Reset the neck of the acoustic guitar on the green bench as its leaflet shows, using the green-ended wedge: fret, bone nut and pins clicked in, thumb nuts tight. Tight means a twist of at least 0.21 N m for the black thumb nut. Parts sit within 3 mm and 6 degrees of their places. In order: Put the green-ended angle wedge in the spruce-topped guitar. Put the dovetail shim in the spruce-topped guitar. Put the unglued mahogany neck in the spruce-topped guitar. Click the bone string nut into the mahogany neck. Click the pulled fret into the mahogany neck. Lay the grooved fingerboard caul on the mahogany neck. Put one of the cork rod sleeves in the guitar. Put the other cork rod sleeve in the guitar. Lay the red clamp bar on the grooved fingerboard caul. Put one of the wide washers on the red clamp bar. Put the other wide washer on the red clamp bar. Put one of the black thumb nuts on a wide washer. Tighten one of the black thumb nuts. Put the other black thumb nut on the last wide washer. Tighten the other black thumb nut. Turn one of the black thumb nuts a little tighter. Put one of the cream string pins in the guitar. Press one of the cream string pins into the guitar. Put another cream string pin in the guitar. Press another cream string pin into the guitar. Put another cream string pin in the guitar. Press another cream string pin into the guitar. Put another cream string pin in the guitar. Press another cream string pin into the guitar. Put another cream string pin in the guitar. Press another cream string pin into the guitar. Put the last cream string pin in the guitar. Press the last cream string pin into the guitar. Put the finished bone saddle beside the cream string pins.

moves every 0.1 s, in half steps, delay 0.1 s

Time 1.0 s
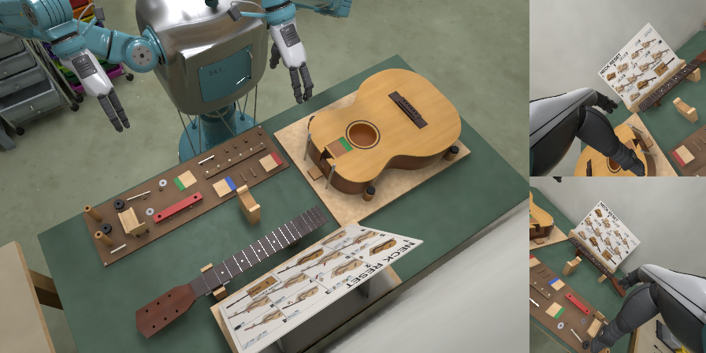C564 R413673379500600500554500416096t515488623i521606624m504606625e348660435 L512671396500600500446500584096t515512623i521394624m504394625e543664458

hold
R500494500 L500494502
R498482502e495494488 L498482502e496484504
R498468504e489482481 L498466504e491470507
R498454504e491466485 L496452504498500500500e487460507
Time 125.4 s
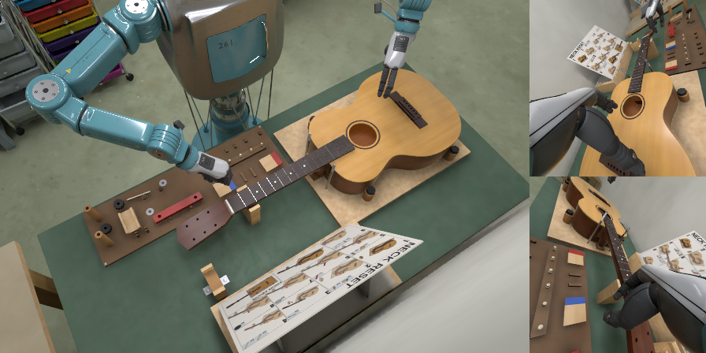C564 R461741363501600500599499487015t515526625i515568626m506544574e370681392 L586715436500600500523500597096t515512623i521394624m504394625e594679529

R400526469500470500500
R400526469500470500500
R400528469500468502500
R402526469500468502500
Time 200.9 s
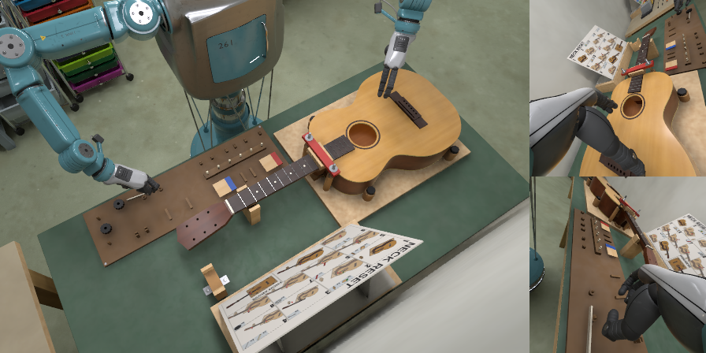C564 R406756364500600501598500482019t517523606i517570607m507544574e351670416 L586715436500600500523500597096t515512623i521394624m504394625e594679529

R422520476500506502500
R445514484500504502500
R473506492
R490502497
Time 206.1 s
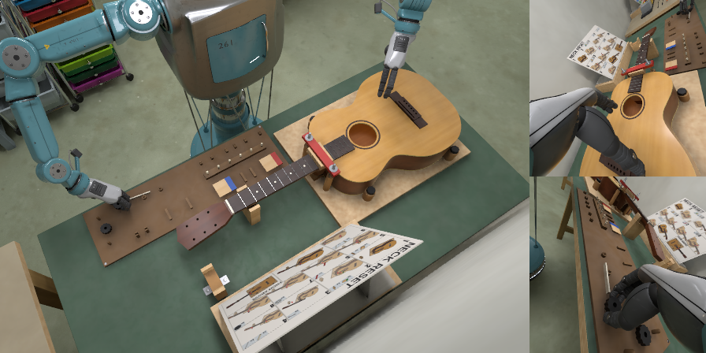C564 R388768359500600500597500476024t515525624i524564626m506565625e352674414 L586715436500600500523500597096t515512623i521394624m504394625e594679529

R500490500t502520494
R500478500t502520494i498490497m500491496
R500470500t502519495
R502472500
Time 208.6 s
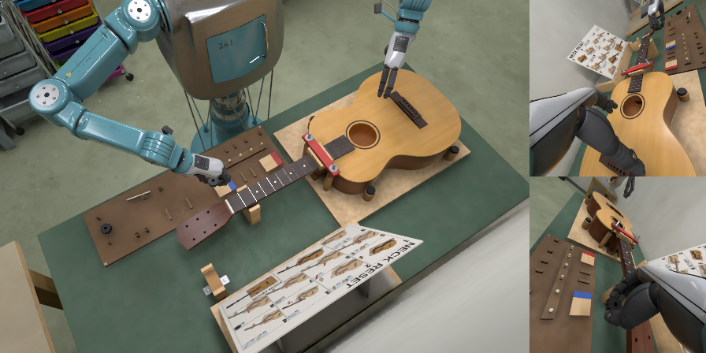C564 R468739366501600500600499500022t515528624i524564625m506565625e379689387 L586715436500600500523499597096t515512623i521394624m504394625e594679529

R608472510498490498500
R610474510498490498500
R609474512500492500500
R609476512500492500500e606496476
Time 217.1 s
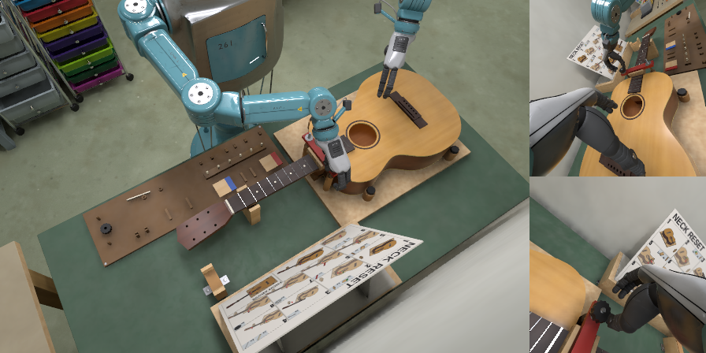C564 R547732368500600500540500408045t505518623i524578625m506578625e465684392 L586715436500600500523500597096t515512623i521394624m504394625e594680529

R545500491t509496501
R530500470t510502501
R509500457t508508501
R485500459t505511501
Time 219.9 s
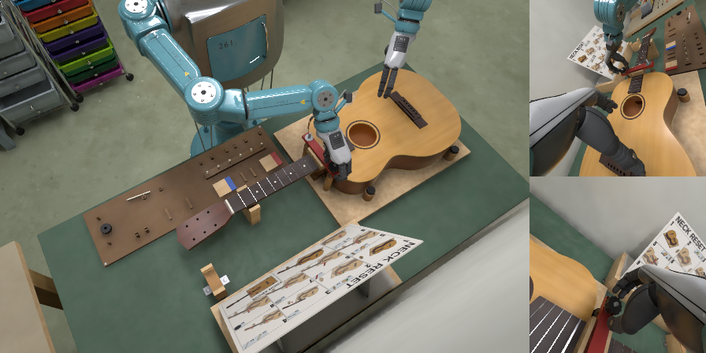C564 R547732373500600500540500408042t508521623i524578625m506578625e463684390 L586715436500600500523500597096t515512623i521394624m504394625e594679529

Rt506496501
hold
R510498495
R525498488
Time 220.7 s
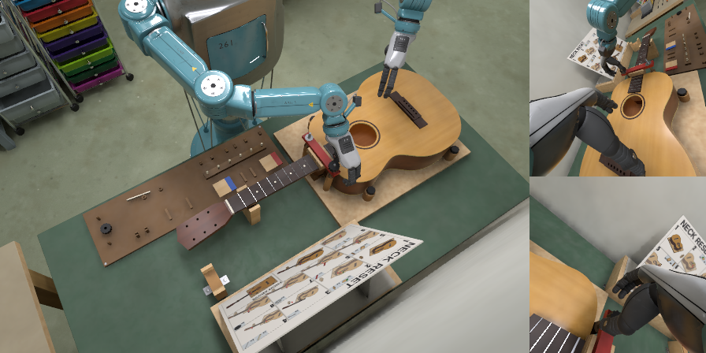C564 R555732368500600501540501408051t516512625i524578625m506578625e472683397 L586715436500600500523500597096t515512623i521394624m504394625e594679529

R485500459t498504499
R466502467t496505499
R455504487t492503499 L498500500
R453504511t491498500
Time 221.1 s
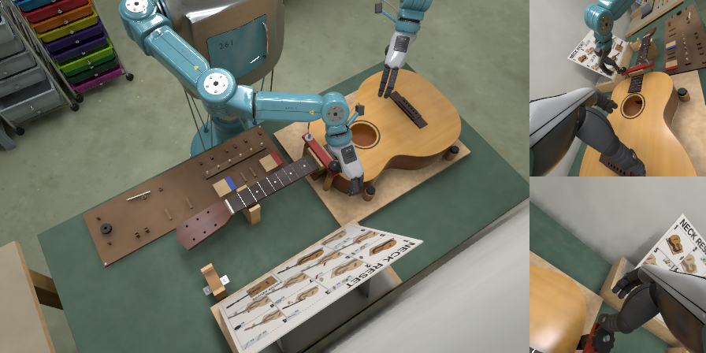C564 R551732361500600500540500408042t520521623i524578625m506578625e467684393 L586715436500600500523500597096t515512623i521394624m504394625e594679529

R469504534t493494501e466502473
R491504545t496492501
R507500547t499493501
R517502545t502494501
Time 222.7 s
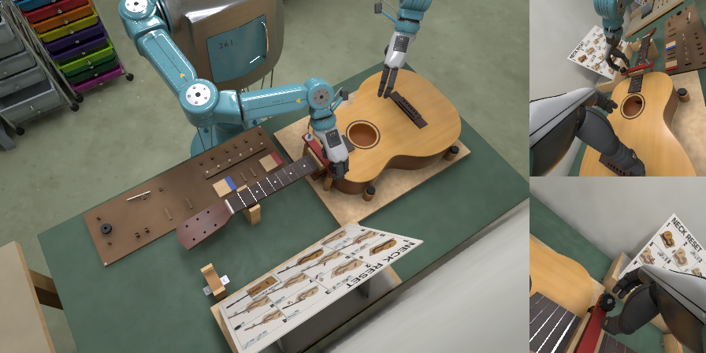C564 R543729372500600500542500409048t515515625i524578625m506578625e459684387 L586715436500600500523500597096t515512623i521394624m504394625e594679529

R391508476500488500500t500501500m500500501e387504452
R389510478502488502500t500503500i500499500m500499500
R389508476502488502500t500501500
R389508476502486500500t500502500
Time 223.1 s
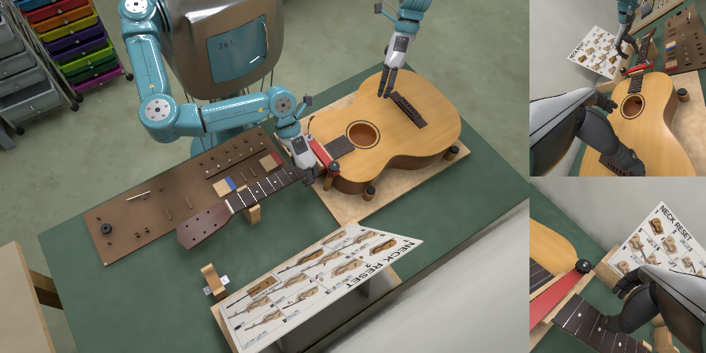C564 R518731367500600500550499413044t515518625i524577625m506577625e429685376 L586715436500600500523500597096t515512623i521394624m504394625e594679529

R389510476502486500500t500506499i500497500m500497500
R389510476500488502500t500501500m500498500e379496503
R389510478500488502500t500504500i500498500e383486512
R391508478502488500500t500498500i500499500
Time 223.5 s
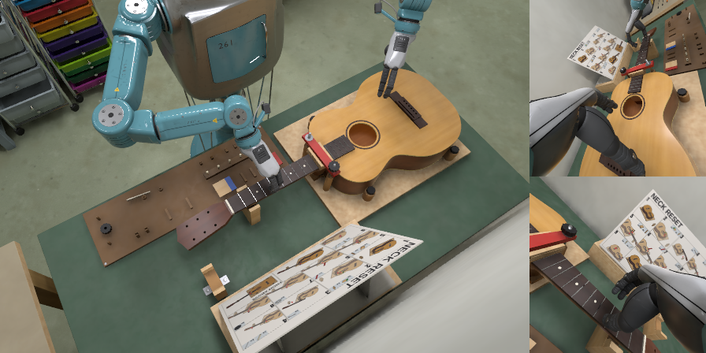C564 R495733362500600499558499419039t515521624i524575625m506575625e403684377 L586715436500600500523500597096t515512623i521394624m504394625e594679529

R391508476502488500500t500499500m500499500
R389508476500488502500t500499500i500499500
R389508476500488502500
R391508476502488500500
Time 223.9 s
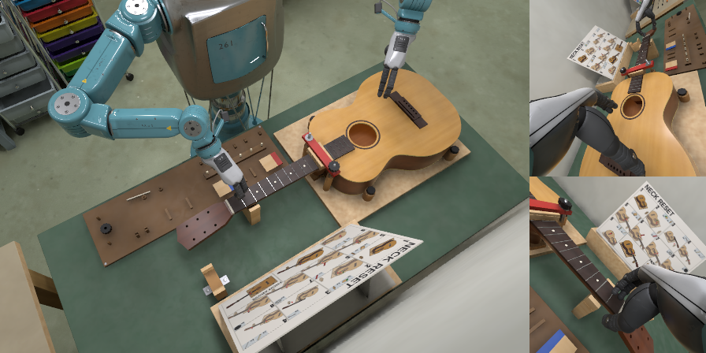C564 R471734358500600500566500424039t515520624i524574625m506574625e379682386 L586715436500600500523500597096t515512623i521394624m504394625e594680529

R391510476502488500500
R391512476500486500500
R391516476500486500500
R393522476500488500500
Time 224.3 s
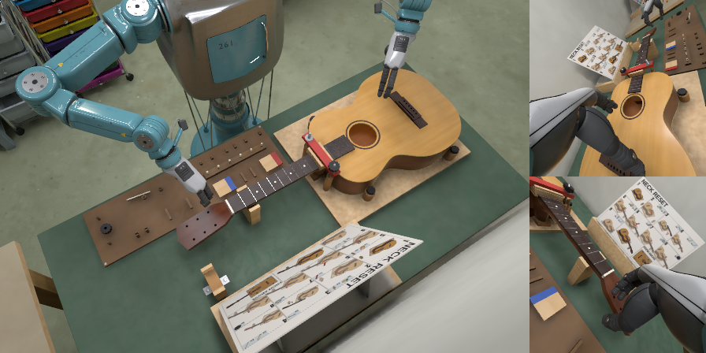C564 R448737353501600500573500431038t515520624i524574625m506574625e362679400 L586715436500600500523500597096t515512623i521394624m504394625e594680529

R395532478500488500500
R397538478500488502500
R397540476500488502500
R397540476500488500500
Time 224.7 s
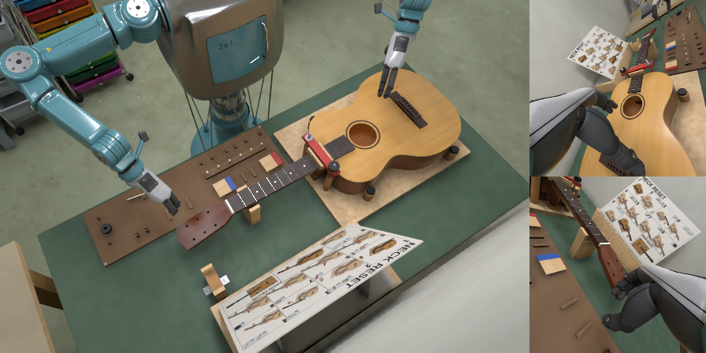C564 R426743348500600500578500438038t515520624i524574625m506574625e354675409 L586715436500600500523500597096t515512623i521394624m504394625e594680529

R395540478500488500500
R397540478500488502500
R397540478500488502500
R401538479500488500500
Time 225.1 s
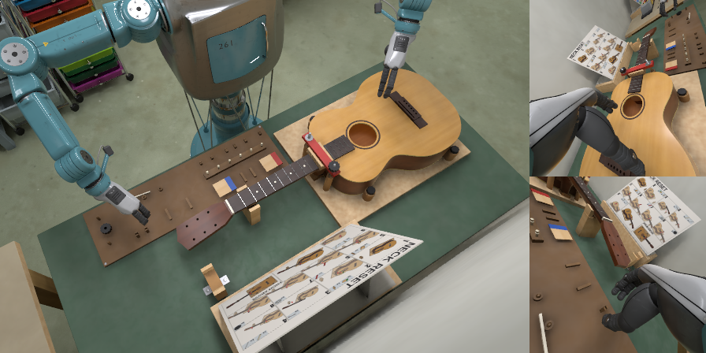C564 R403752344500600500583500444038t515520624i524574625m506574625e352675413 L586715436500600500523500597096t515512623i521394624m504394625e594680529

R405536479500488500500
R421530482500490500500
R441524486498492502500
R466514494
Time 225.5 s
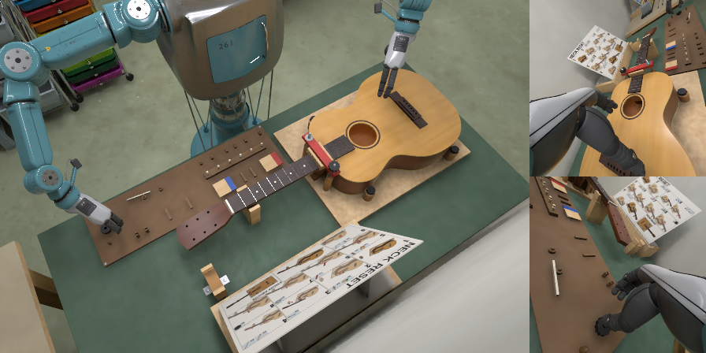C564 R385759340501600500587499451038t515520624i524574625m506574625e354677410 L586715436500600500523500597096t515512623i521394624m504394625e594680529

R486506497500498500500
R498500500
hold
hold
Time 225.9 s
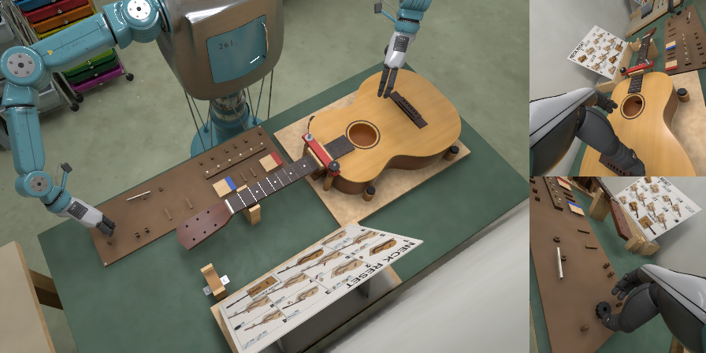C564 R382760339501600500588499452038t515520624i524574625m506574625e354677409 L586715436500600500523500597096t515512623i521394624m504394625e594680529

R498512500500500502500
R496528502
R498536502
R498532502t500501500i500499500m500499500
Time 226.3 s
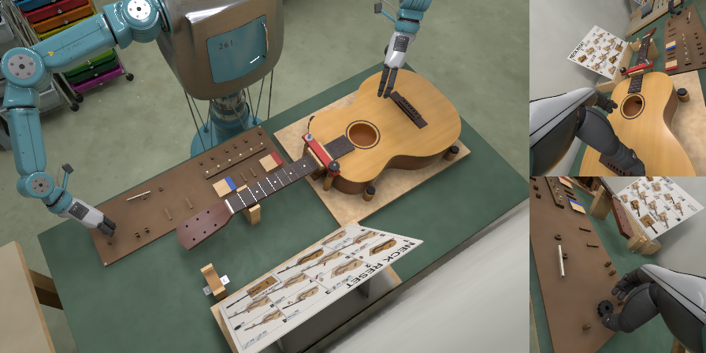C564 R381764339500600500588500452038t515520624i524574625m506574625e356679408 L586715436500600500523500597096t515512623i521394624m504394625e594680529

R500524502t500505500i500495500m500495500
R500514500
Ri500495500m500495500
Rt500504500i500495500m500495500
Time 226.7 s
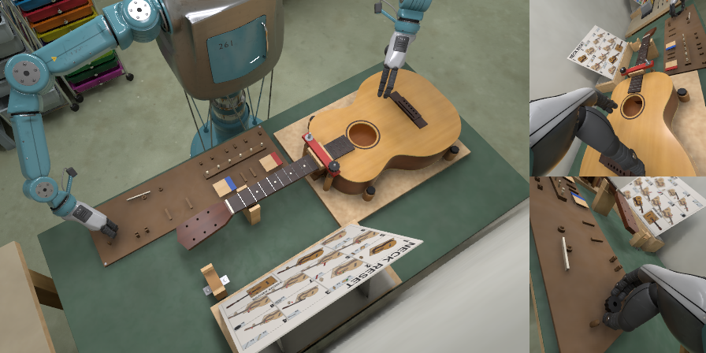C564 R381768339500600500588500452030t515525624i524569625m506569625e357680406 L586715436500600500523500597096t515512623i521394624m504394625e594680529

Rt500504500i500496500m500496500
Rt500504500i500495500m500495500
Rt500501500i500499500m500499500
Rt501509498i499496499m500497499
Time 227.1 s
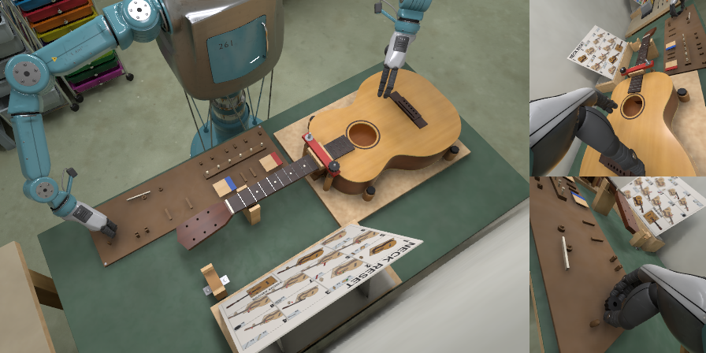C564 R381768340500600500588500452025t515526625i524566626m506566626e357680406 L586715436500600500523500597096t515512623i521394624m504394625e594680529

R498492500t501517495i499493498m500494497
R498482500t502521493i499491497m500492496
R500472500t502519494
R500470500t502519495i498489497m500490497
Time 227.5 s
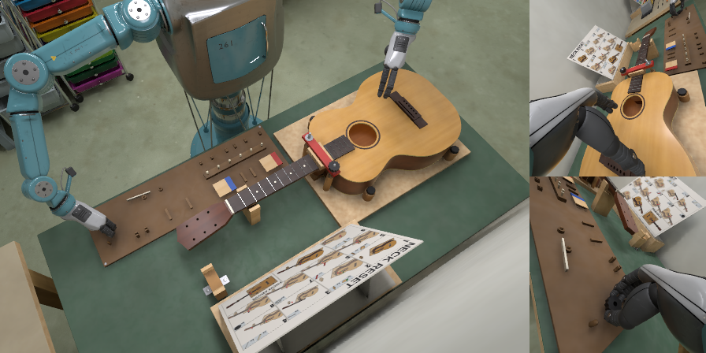C564 R381766340500600500588500452022t515529624i524566625m506565625e355679408 L586715436500600500523500597096t515512623i521394624m504394625e594680529

R500478500
R500490500
Rt502519494
hold
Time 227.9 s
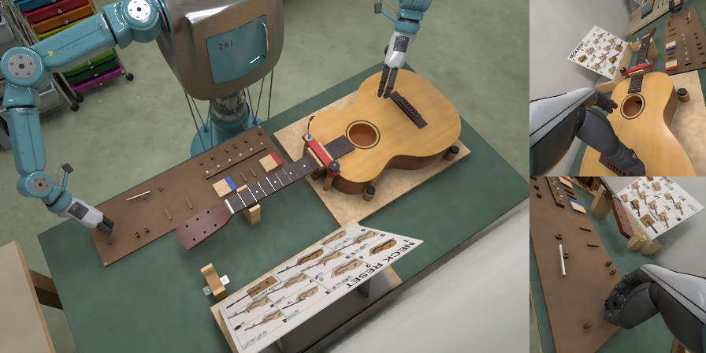C564 R381762340500600500588500452022t515528624i524565625m507565625e355678409 L586715436500600500523500597096t515512623i521394624m504394625e594680529

hold
R516496507500496500500
R539490515500492500500
R564482525500488500500
R584476534500484500500
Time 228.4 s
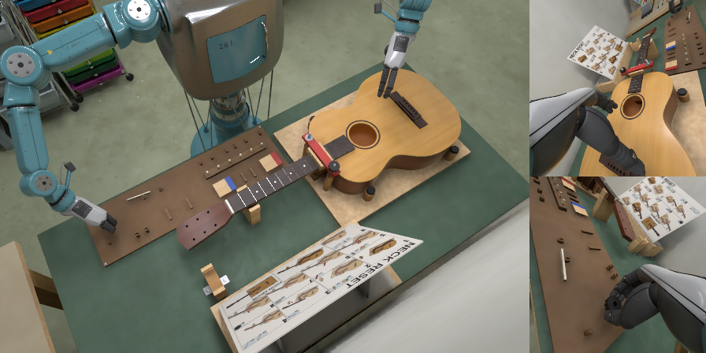C564 R387761342500600500590500456022t515528624i524566625m507565625e354677410 L586715436500600500523500597096t515512623i521394624m504394625e594680529

R595472539500480500500
R601472539502480500500
R603472540502480498500
R603472542500478498500
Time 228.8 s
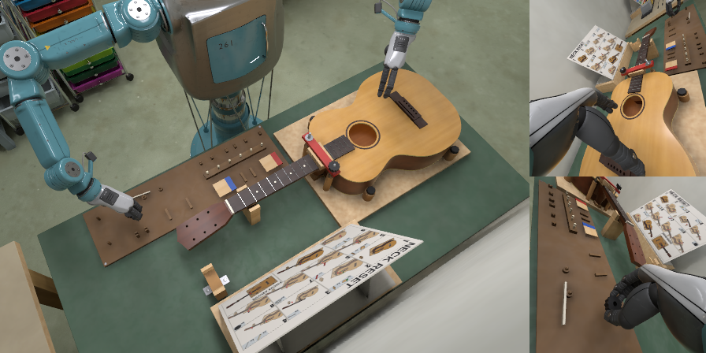C564 R407755350499600500595501469022t515528624i524566625m507565625e354676410 L586715436500600500523500597096t515512623i521394624m504394625e594680529

R601470541500478498500
R601470541502480498500
R603472542502480500500
R601472539500480500500
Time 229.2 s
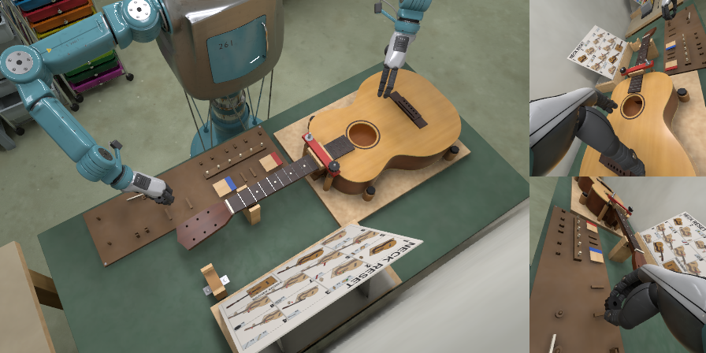C564 R429749358500600501599500484022t515528624i524566625m507565625e357678405 L586715436500600500523500597096t515512623i521394624m504394625e594680529

R601472539500480498500
R601472541502480498500
R601472541502478498500e552514450
R601472539500478498500e562510446
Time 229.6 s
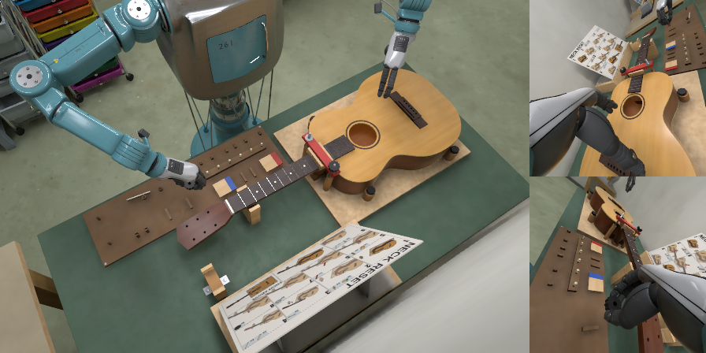C564 R451743367500600501600500499022t515528624i524566625m507565625e366682395 L586715436500600500523500597096t515512623i521394624m504394625e594679529

R601472541500480498500
R601472541500480500500
R601470539500480500500
R601472539500480498500
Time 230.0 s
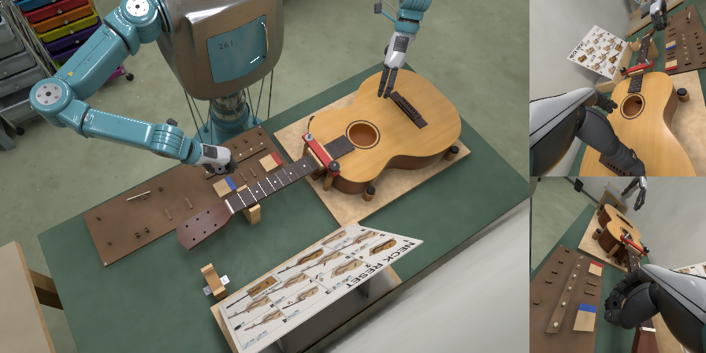C564 R473737375500600501599500514022t515528624i524566625m507565625e382684384 L586715436500600500523500597096t515512623i521394624m504394625e594680529

R601472541500480498500e593500461
R601472541500480498500e603494465
R601472541500480500500
R601472541500480500500
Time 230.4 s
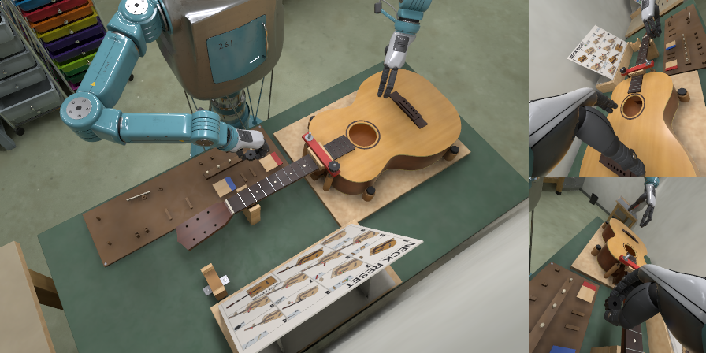C564 R494731384500600501596500529022t515528624i524566625m507565625e404684376 L586715436500600500523500597096t515512623i521394624m504394625e594680529

R601472541500480498500
R601472539500480498500
R599474539500480498500e612486506
R597478539500480498500
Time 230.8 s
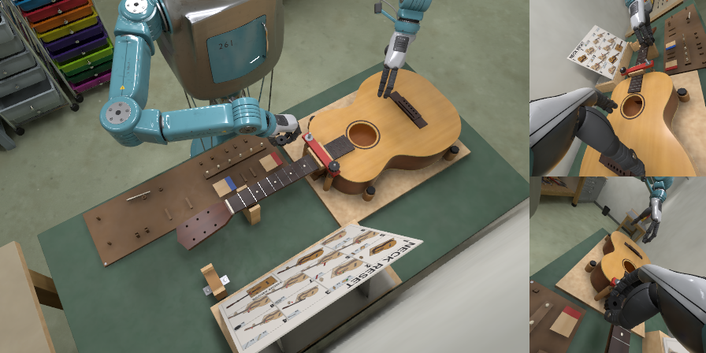C564 R516725392500600502590499543022t515528624i524566625m507565625e427682375 L586715436500600500523500597096t515512623i521394624m504394625e594679529

R578492532500484498500
R555508522500490498500
R527512510500494500500
hold
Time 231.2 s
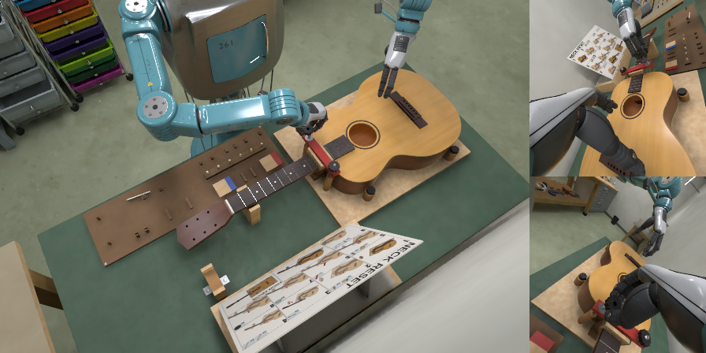C564 R531724398500600502585499552022t515528624i524566625m507565625e441682379 L586715436500600500523500597096t515512623i521394624m504394625e594679529

R500502500t503519494i499489497m499491496
hold
hold
R500500500
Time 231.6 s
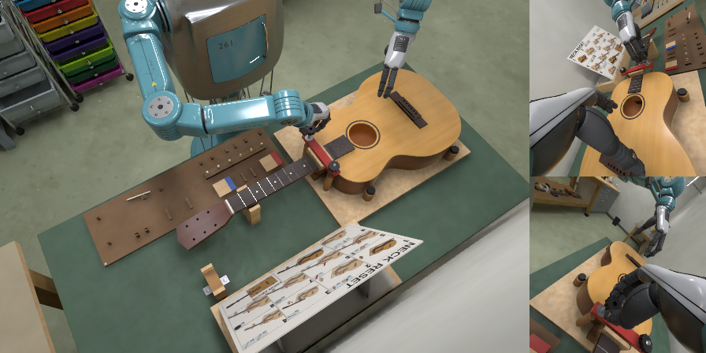C564 R531725398500600502585499553021t516528624i524565626m506564625e442683379 L586715436500600500523500597096t515512623i521394624m504394625e594679529

hold
hold
R500502500500500498500
R500504500500500496500
R500506500500502496500
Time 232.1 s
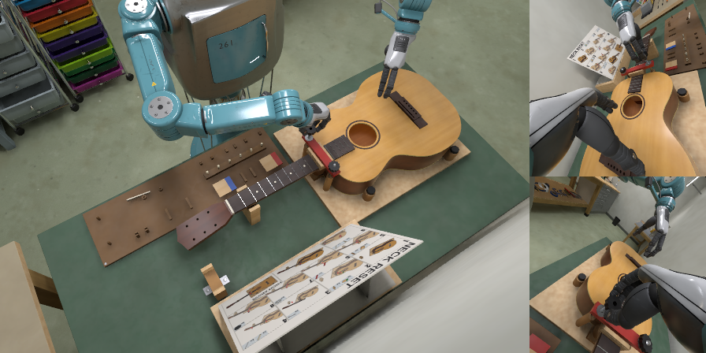C564 R531725398501600502585498553021t516528624i524565626m506564625e441683379 L586715436500600500523500597096t515512623i521394624m504394625e594679529

R500506500502502496500
R500508500
R500510500
R500514500
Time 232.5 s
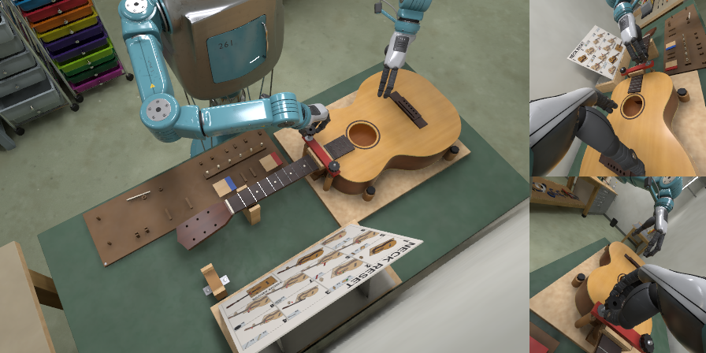C564 R531726398503600503585496552021t516528624i524565626m506564625e440685378 L586715436500600500523500597096t515512623i521394624m504394625e594679529

R500518500
R500520500
R500518500
R500512500
